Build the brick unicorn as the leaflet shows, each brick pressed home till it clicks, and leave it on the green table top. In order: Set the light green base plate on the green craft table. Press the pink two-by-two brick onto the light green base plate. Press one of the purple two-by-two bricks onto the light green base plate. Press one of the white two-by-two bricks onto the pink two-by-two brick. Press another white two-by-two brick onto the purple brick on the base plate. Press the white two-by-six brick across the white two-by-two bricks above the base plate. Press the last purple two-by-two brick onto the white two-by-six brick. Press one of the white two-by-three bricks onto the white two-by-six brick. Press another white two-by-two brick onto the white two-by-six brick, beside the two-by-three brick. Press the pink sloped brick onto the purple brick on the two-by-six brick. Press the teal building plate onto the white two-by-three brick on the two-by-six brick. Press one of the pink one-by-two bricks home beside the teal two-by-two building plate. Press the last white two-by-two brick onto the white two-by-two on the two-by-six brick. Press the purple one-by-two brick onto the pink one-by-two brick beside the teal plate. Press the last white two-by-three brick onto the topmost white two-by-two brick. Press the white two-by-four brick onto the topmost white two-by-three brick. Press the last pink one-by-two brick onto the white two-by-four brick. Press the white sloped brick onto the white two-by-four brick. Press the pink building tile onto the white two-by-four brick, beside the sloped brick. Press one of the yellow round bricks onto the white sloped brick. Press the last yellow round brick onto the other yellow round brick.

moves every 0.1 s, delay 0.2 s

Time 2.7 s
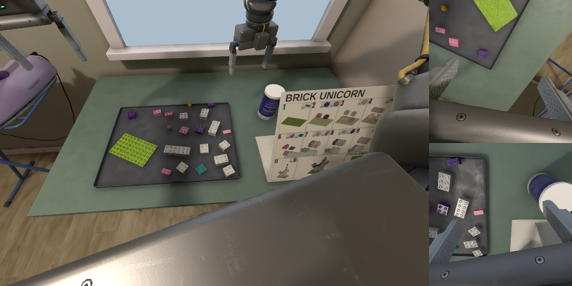C558 R528580372500600500595500532110e577497335 L403556342500600500405500468110e401487279 E481558

hold
R500498500 L500498500
R500493500e500494500 L500493500e500494500
R500486500e500486500 L500486500e500486500
R500479500e500479500 L500480499e499479500
R500474499e500476499 L500474499e501476500
R500471499e500474498 L500471500e504475500
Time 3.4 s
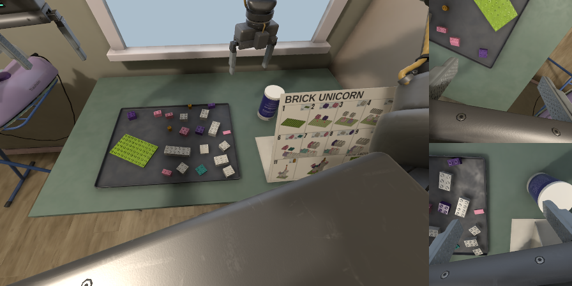C558 R528579372500600500595500532110e577497335 L403556343500600500405500468110e401487278 E481558

R500473500e500475499 L500473500e503475500
R500476500e500476500 L500476500e501476500
R500478500e500477501 L500477500e499477500
R500477500e500477500 L500477500e499477500
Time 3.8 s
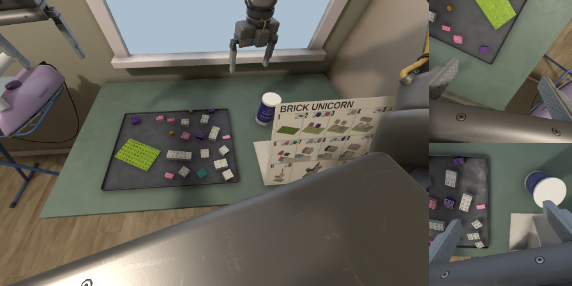C558 R528578372500600500595500532110e577495334 L403555343500600500405500468110e402485279 E481558

R500477500e500477500 L500477500e500477500
R500476500e500477500 L500477500e500477500
R500477499e500477500 L500477500e500477500
R500476500e500476500 L500476500e500477500
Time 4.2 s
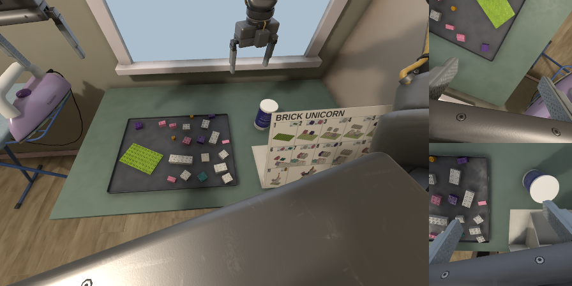C558 R528578372500600500595500532110e577496334 L403555343500600500405500468110e402486279 E481558

R500477500e500476500 L500476499e500476500
R500477500e500477500 L500477499e500477500
R500478499e500478500 L500478500e500477500
R500479499e500478501 L500479500e499478500
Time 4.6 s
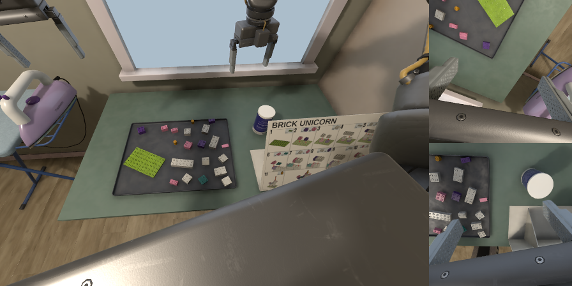C558 R528578372500600500595500532110e577496334 L403555343500600500405500468110e402486279 E481558

R500483500e501480502 L501483500e495480500
R500490500e501488502 L500490500e495487500
L500497500
hold
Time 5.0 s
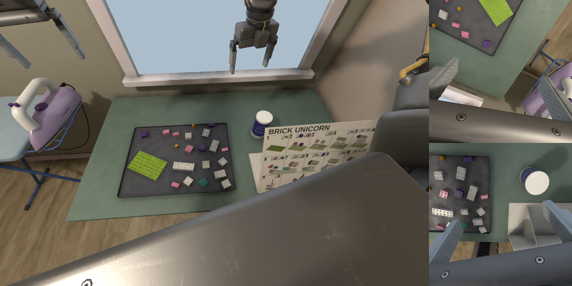C558 R528579372500600500595500532110e577497335 L403555343500600500405500468110e402486279 E481558

hold
R500499500
hold
B500500499
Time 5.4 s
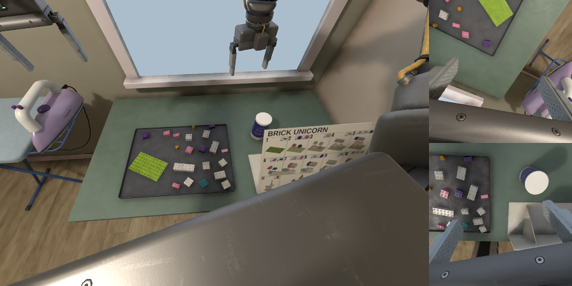C558 R528580372500600500595500532110e577497335 L403557343500600500405500468110e401487279 E481558

B500500493
B500500481
B500500467
R503500500 L503499501 B500500454
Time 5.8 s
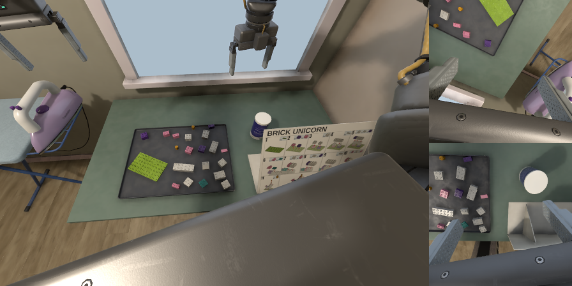C558 R528580372500600500595500532110e577497336 L403557343500600500405500468110e401487278 E481558

R504500500 B500500443
L503499501 B500500434
R502500500 B500500428
B500500424
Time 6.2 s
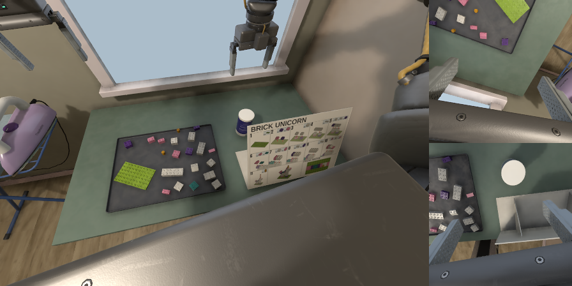C558 R528580372500600500595500532110e575497337 L403556343500600500405500468110e400487276 E481558

R501499499 B500500423
B500500424
B500500427
B500500434
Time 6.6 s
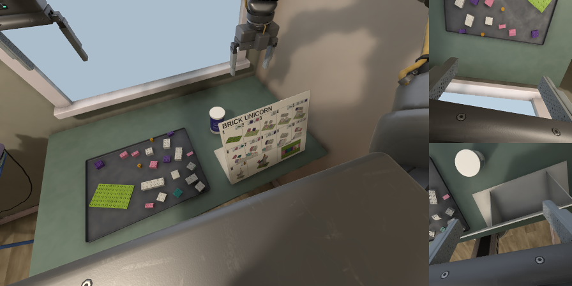C558 R529580372500600500595500532110e575497337 L403556343500600500405500468110e400487276 E481558

B500500442
R498499499 B500500454
L498500499 B500500466
R497500500 B500500480
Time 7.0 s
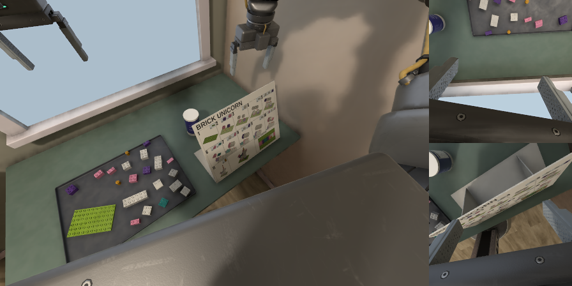C558 R529580372499600500595501532110e576497336 L403556343500600500405500468110e400487277 E481558

L497500498
R497500500
hold
hold
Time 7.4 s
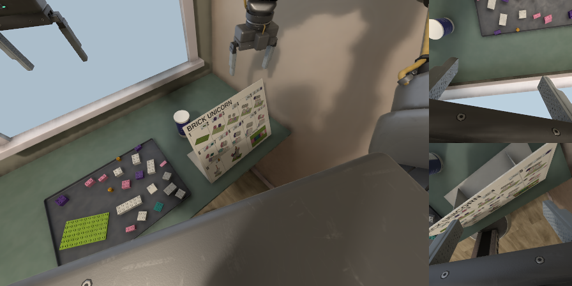C558 R528580372499600500595501532110e577497335 L403556343500600500405500468110e401487279 E481558

hold
hold
E504500
E523500
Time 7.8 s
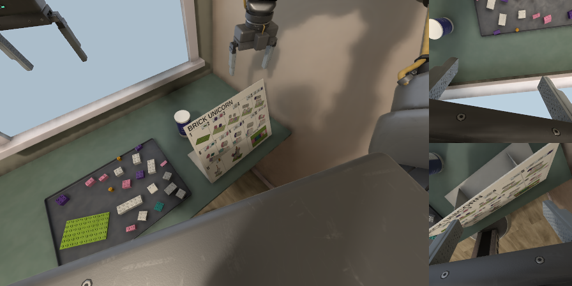C558 R528580372500600500595500532110e577497335 L403556343500600500405500468110e401487279 E481558

E555501
E589501
E614501
E623501
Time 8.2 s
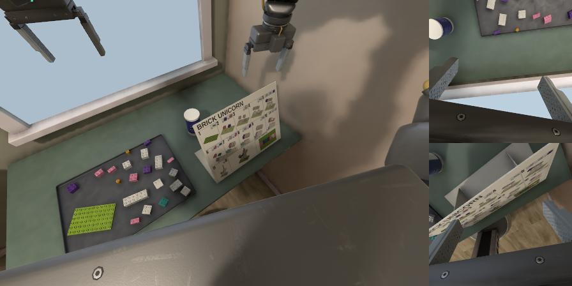C558 R545580367500600500598500520110e589497325 L417556353500600500402500480110e408487290 E488558

E612501
E583501
hold
hold
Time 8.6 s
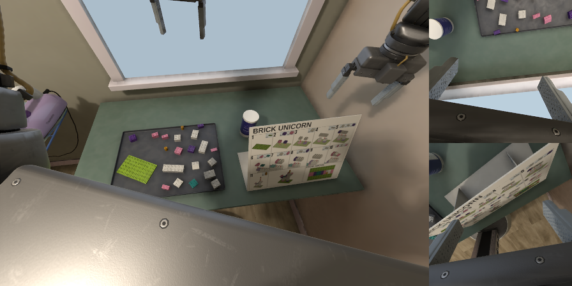C559 R603580330500600500596500472110e622497272 L484556378500600500404500528110e446487327 E516558

hold
hold
hold
hold
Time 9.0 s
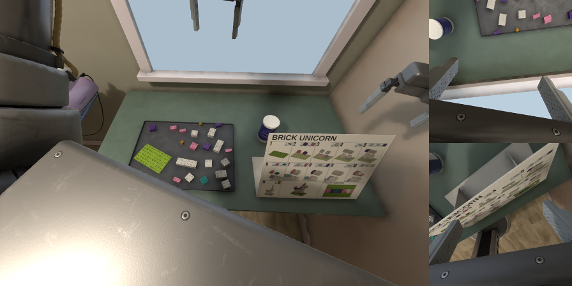C559 R614580318500600500592500461110e626497258 L500556379500600500408500539110e457487332 E523558

hold
L496505498500502500500
L491511494500505500500e483499502
L482523489500511500500e468501506
L474532484500516500500
L467543480500520500500
L462549477500523500500
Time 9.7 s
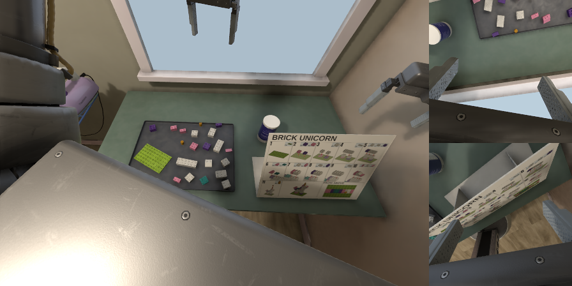C559 R613580318500600500592500461110e626497258 L497560377500600500411500545110e450487333 E523558

L460552475499525500500
L460552475499525500500
L460553474499525500500e453535513
L460553474500525500500
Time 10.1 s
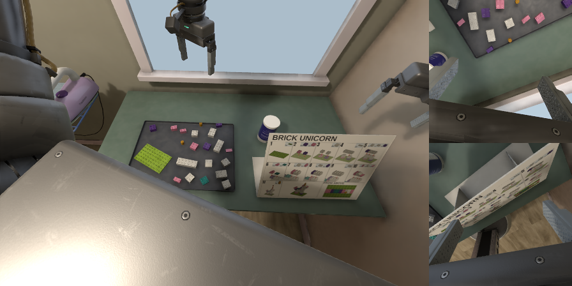C559 R614580318500600500592500461110e626497257 L484578368500600500428500569110e431493338 E523558

L460552475500525500500e457540509
L459553475500525500500e459542507
L460552475499525500500
L460552475499525500500e463545501
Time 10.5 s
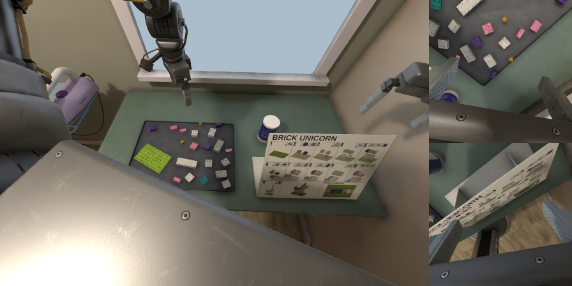C559 R614580318500600500592500461110e626497257 L468599359500600500455500589110e414506342 E523558

L460552475500525500500e463547497
L460553474500525500500e462548493
L460553474500525500500e463549489
L460553474500525500500e462549484
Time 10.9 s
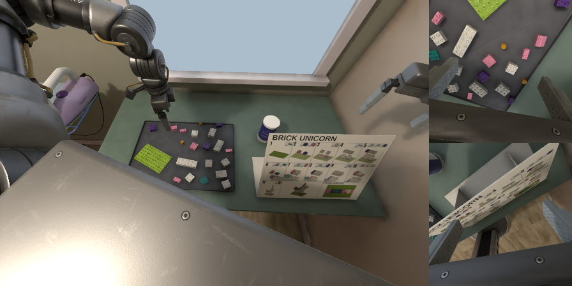C559 R614580318500600500592500461110e626497258 L453619349500600500487500599110e398524343 E523558

L460553475500525500500e464548480
L463552476500524500500e465545477
L468550480500522500500e472539477
L476545485500519500500
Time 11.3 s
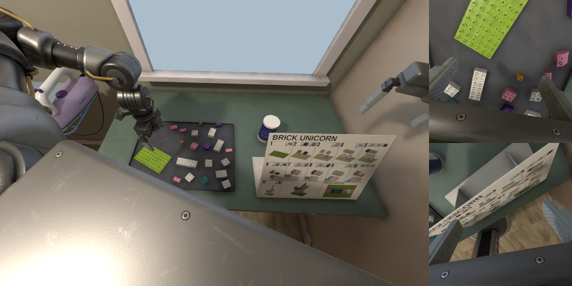C559 R614579318500600500592500461110e626497257 L438640339500600500521500598110e384543337 E523558

L486534492500514500500
L495523496500510500500
L500511499
L501504500
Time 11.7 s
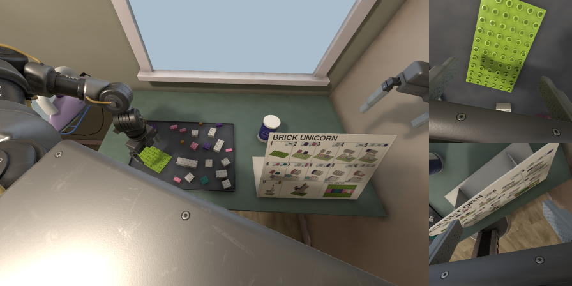C559 R614579318500600500592500461110e626497257 L428657333500600499545501589110e377554331 E523558

hold
hold
L498504501
L495508502
L493511502
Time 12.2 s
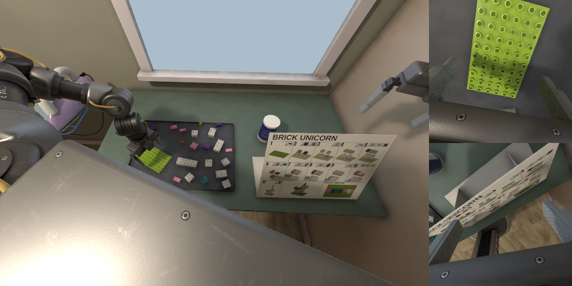C559 R614579318500600500592500461110e626497258 L427660333500600500549500587110e377556331 E523558

L494510502501500500500
L496507501
hold
hold
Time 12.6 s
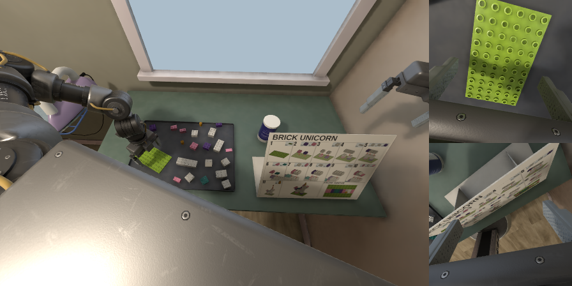C559 R614579318500600500592500461110e626497257 L425664334500600500549500587110e376557330 E523558

hold
L500503500
L500507500
L500513500
L500516500
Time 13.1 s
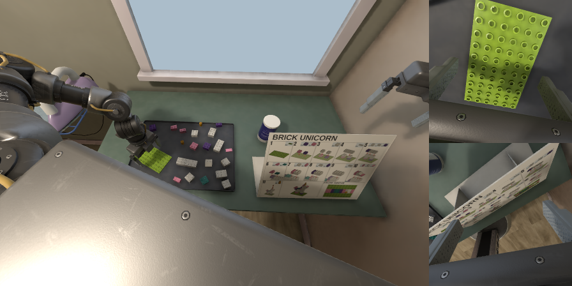C559 R614579318500600500592500461110e626497257 L425665334500600500549500587110e376558330 E523558

L500515500
L500511500
hold
hold
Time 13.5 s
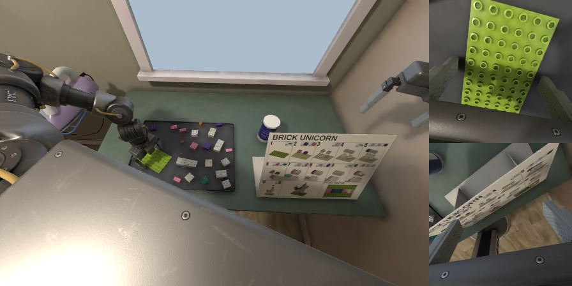C559 R614579318500600500592500461110e626497257 L425670334500600500549500587110e377561331 E523558

hold
L500500500500500500481
hold
hold
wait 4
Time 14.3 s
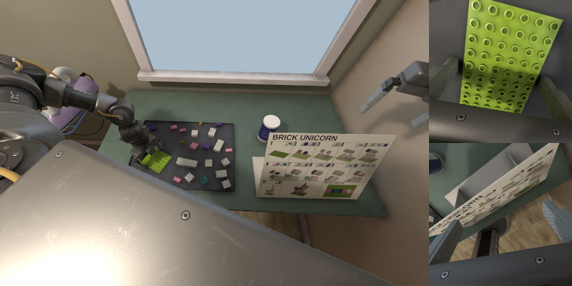C559 R614579318500600500592500461110e626497257 L425672334500600500549500587110e378561331 E523558

hold
L500500500500500500494
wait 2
L500493499
L500485500
L502471505
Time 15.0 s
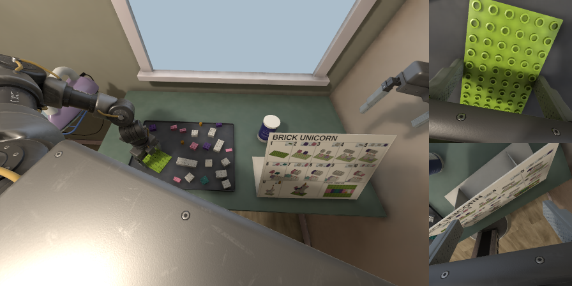C559 R614579318500600500592500461110e626497257 L425672334500600500549500587094e378561331 E523558

L504463513500498500500
L508468531500494500500
L513480549500490501500
L517492563499488501500
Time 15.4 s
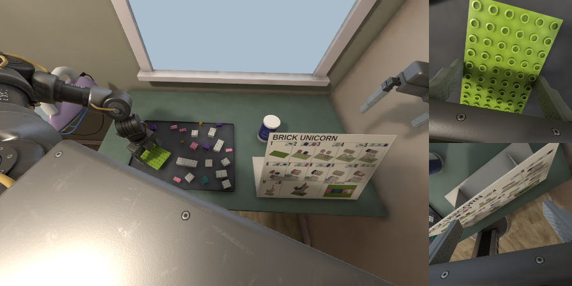C559 R614579318500600500592500461110e626497257 L425662336500600501548499588094e376557330 E523558

L519499568500487500500
L519502570500486500500e539500528
L518502569501486500500e543499528
L518501569501487500500
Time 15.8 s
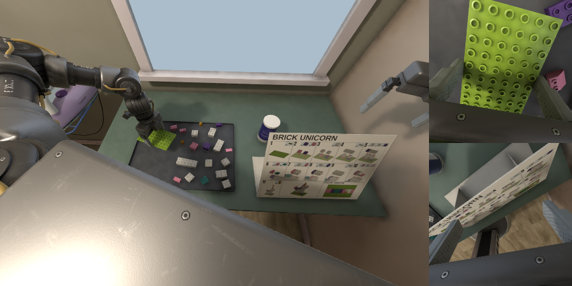C559 R614579318500600500592500461110e626497257 L431657357500600499535501594094e384555338 E523558

L518502568501487500500
L519503569501487500500
L518505567501487500500
L515513556501490501500
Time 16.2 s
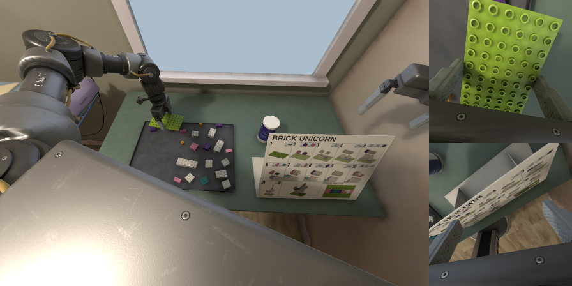C559 R614580318500600500592500461110e626498258 L438659384500600499517501599094e402557348 E523558

L511521542501493501500
L506523523
L501519510
L498512502
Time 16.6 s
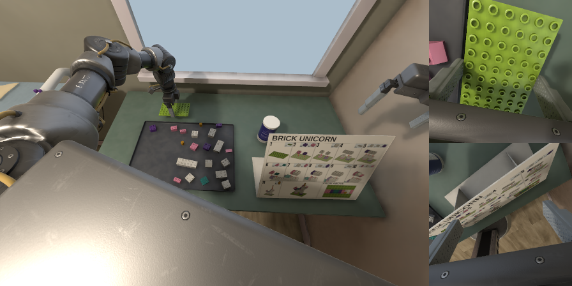C559 R614580318500600500592500461110e626498257 L444664406500600499503501600094e428565355 E523558

hold
hold
hold
hold
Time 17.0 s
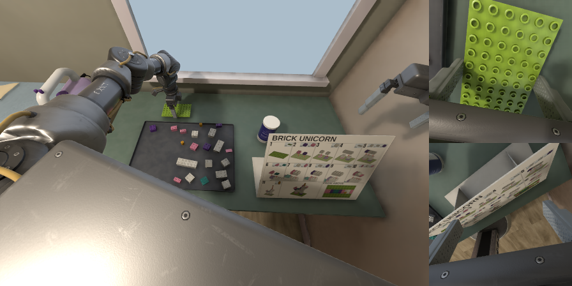C559 R614580318500600500592500461110e626498258 L445669409500600500502500600094e435570354 E523558

L500504499
L500508499
L500511500e504507498
L500509501e504505499
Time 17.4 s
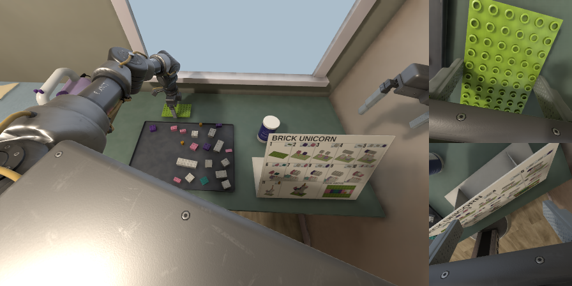C559 R614580318500600500592500461110e626498258 L445669409500600500502500600094e435571354 E523558

L500507500e502505499
L500504500e504505499
L500503500
L500501500
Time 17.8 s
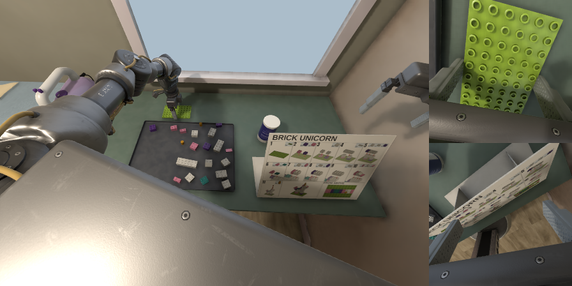C559 R614580318500600500592500461110e626497257 L445672409500600500502500600094e437572354 E523558

hold
hold
hold
L500500500500500500514
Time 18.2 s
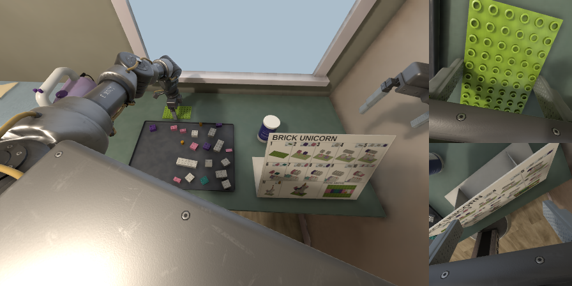C559 R614580318500600500592500461110e626497258 L445673409500600500502500600094e437574354 E523558

hold
hold
hold
L500495499
L500488499
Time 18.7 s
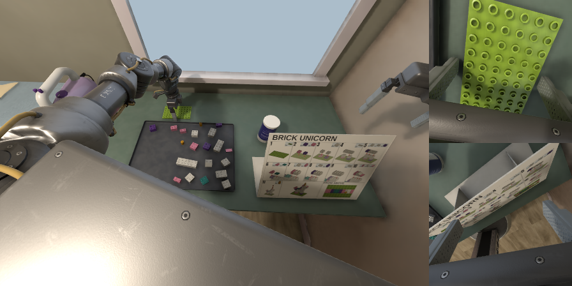C559 R614580318500600500592500461110e626497258 L445673409500600500502500600108e438574354 E523558

L504481491500502500500
L511476475500505500500
L520476457500509500500
L527481442500513500500
